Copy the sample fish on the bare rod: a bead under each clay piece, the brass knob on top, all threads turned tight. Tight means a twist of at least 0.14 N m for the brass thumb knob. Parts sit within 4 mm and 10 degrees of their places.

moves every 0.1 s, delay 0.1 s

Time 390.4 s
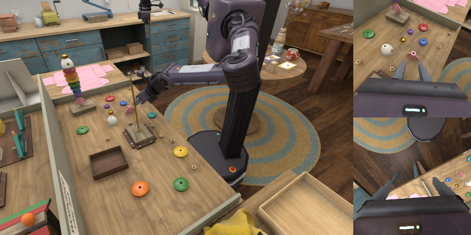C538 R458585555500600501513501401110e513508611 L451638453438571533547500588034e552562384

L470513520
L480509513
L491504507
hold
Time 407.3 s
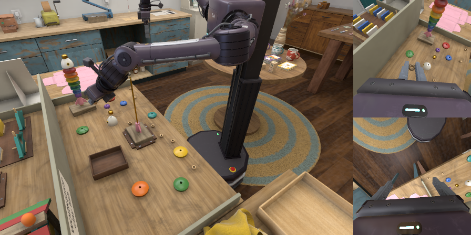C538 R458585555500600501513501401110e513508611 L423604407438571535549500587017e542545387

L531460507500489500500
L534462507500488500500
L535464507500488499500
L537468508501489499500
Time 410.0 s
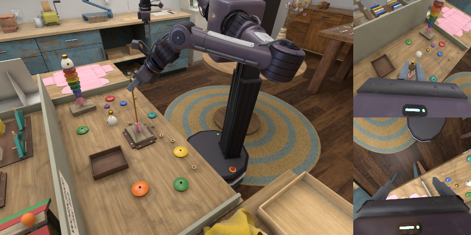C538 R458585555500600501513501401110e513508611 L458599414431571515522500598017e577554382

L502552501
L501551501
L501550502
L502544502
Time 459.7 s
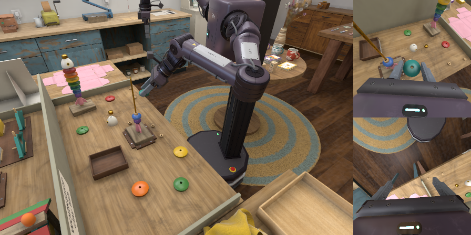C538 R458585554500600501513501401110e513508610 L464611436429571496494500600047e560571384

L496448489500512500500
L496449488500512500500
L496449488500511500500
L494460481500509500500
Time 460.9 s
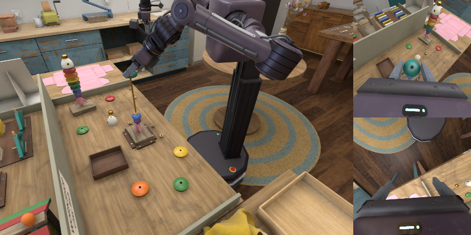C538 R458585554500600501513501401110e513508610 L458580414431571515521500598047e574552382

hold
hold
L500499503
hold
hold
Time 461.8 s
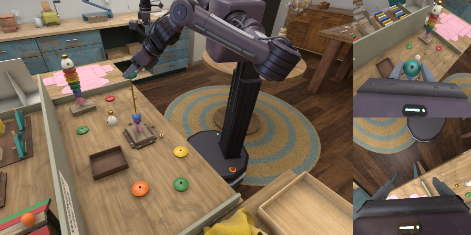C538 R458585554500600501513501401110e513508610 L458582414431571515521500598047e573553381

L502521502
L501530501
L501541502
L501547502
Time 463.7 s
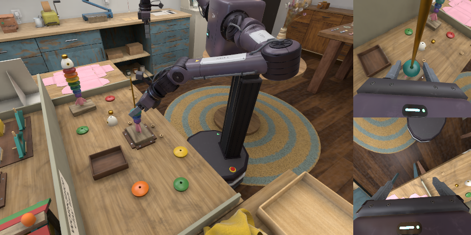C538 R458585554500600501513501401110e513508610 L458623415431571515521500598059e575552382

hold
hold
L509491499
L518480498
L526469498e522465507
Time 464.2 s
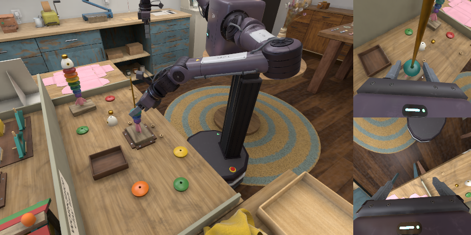C538 R458585554500600501513501401110e513508610 L459622414431571515521500598059e577550382

L529466502500500500475e526466510
L518482518
L502503537
L489517545
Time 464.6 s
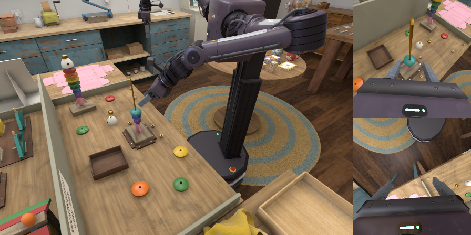C538 R459585555500600501513501401110e513508610 L469610416431571515521500598059e586536385

L483522545
L483524545
L484523546
L485523548
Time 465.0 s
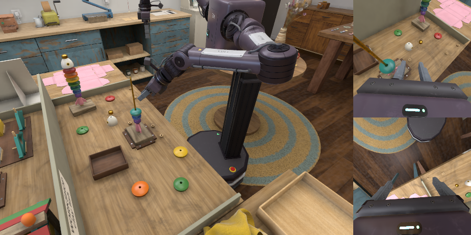C538 R458585554500600501513501401110e513508610 L462619435431571515521500598034e571559382

L484523548
L484523546
L484524546
L484524546
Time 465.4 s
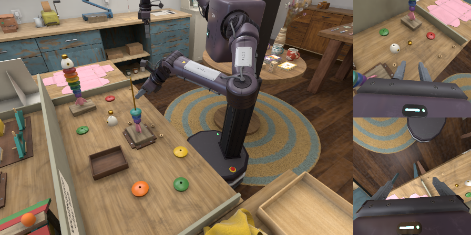C538 R458585555500600501513501401110e513508610 L455629454431571515521500598034e554583389

L484523546
L484523545
L484523545
L484523545
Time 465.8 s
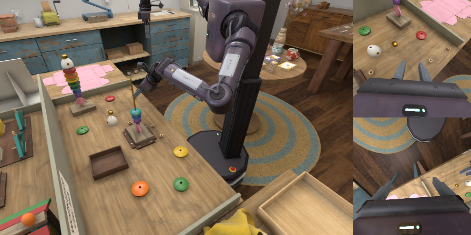C538 R458585554500600501513501401110e513508610 L447639474431571515521500598034e542597402

L485522543
L488518534
L491512524
L496506512500500501500
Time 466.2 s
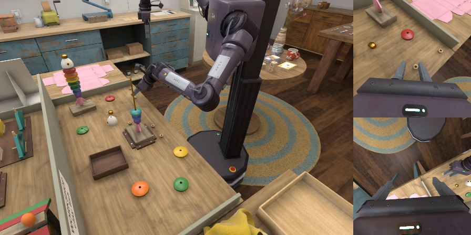C538 R458585555500600501513501401110e513508610 L440649492431571515521500598034e532604415

hold
hold
hold
L500508501
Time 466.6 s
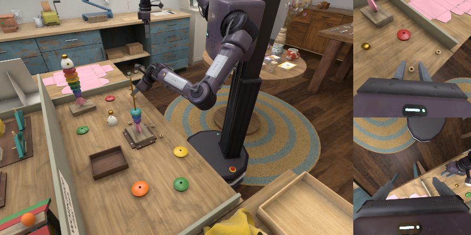C538 R458585554500600501513501401110e513508610 L439650494431571515521500598034e530604417

L500516501
L501517501
L501513501
L501507501
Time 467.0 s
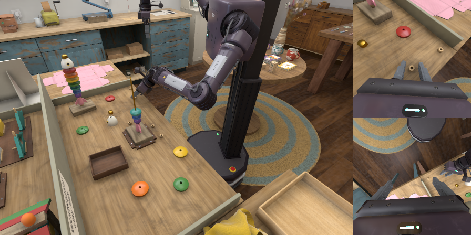C538 R458585554500600501513501401110e513508610 L439655494431571515521500598034e530604417

hold
L501501501
L501501501500500500479
hold
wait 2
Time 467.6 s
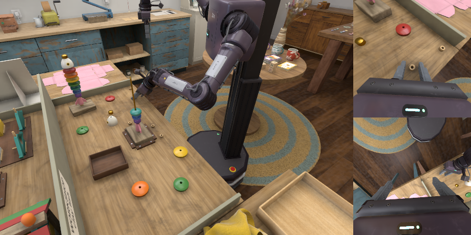C538 R458585554500600501513501401110e513508610 L439657494431571515521500598034e530604417

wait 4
L501501501500500500496
hold
hold
hold
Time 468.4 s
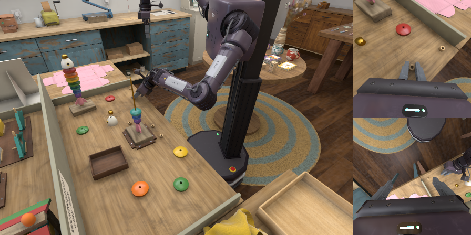C538 R458585554500600501513501401110e513508610 L439657494431571515521500598016e530604417

hold
L501502501
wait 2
L501489501
L502474499
L503461491
L505456482
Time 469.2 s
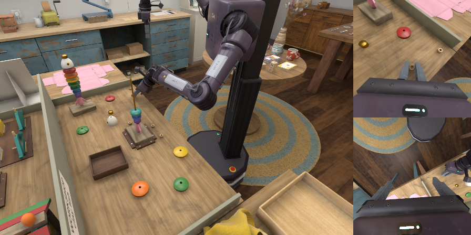C538 R458585554500600501513501401110e513508610 L439651494431571515521500598016e530604416

L507456472
L509460465
L510462463
L510461463
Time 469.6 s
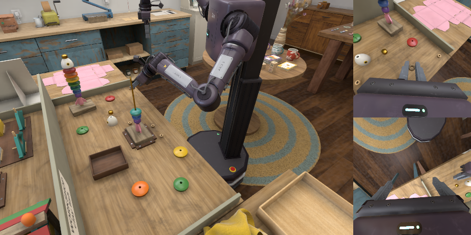C538 R458585554500600501513501401110e513508610 L442633482431570515521500598016e534601410

L509461464
L509461464
L510461463e511469472
L510461463e516457466
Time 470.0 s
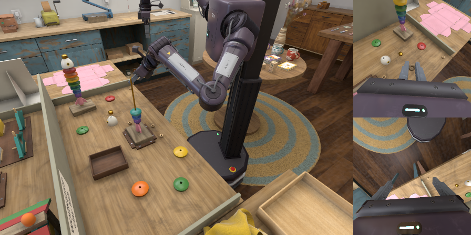C538 R458585554500600501513501401110e513508610 L446616465430570515521500598016e537594402

L510461464e522449465
L510461464e528452470
L510461464e531458476
L510461464e532466482
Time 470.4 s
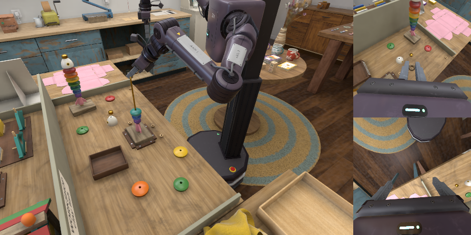C538 R458585554500600501513501401110e513508610 L450599448431570515521500598016e544574389

L510462464
L509465462
L510477460
L510489460
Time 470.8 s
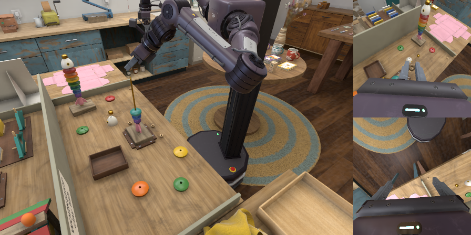C538 R458585554500600501513501401110e513508610 L454582431431571515521500598016e556562383

L509499466
L507504476
L504505488
hold
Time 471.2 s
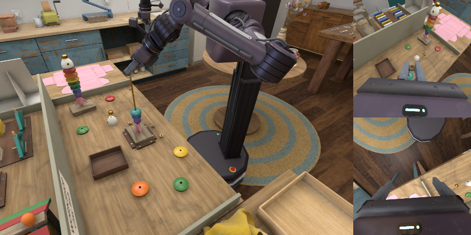C538 R458585554500600501513501401110e513508610 L458580415431571515521500598016e572553381

hold
hold
hold
hold
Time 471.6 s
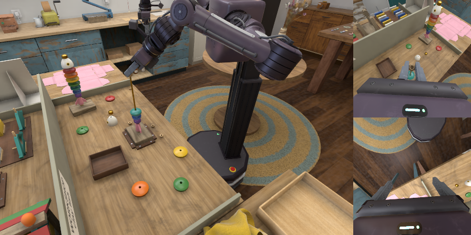C538 R458585554500600501513501401110e513508610 L458581414431571515521500598016e573552382

hold
L501499503
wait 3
L501502502
L501505502
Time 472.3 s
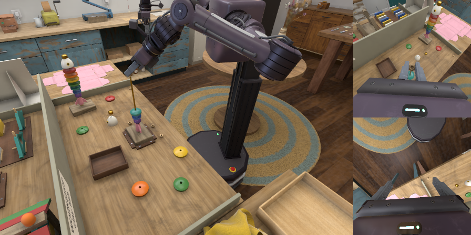C538 R458585554500600501513501401110e513508610 L458581414431571515521500598016e573552382

L501508502
L501511502
L501519502
L501528502
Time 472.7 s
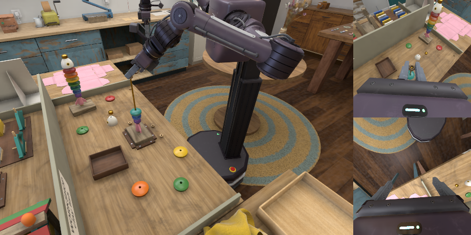C538 R458585554500600501513501401110e513508610 L458584414431571515521500598016e575551382

L501537502
L501543502
L501546502
L502545501
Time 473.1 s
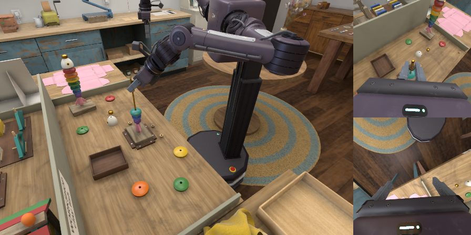C538 R458585554500600501513501401110e513508610 L458600414431571515521500598016e578549382

L502538501
L501528502
L501519502
L501512502500500500512
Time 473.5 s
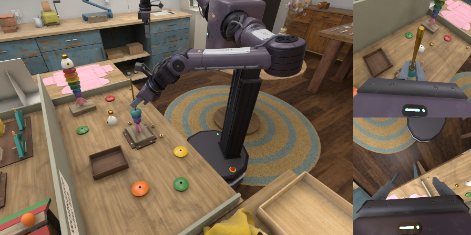C538 R458585554500600501513501401110e513508610 L458616414431571515521500598016e577550382

L501506502
hold
hold
hold
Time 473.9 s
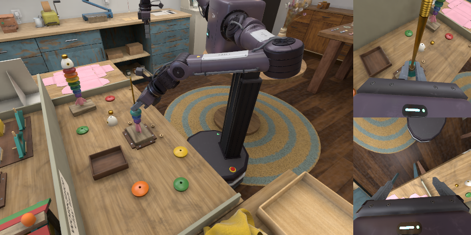C538 R458585554500600501513501401110e513508610 L458620414431571515521500598016e576551382

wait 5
L501500501
hold
hold
L501500501
hold
L503499501
L513495499
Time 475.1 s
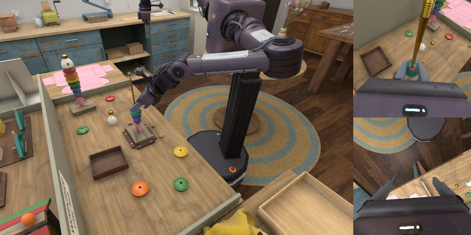C538 R458585554500600501513501401110e513508610 L458620414431571515521500598028e576551382

L524491496
L537488490
L544489484500500500540
L540500475500500500540
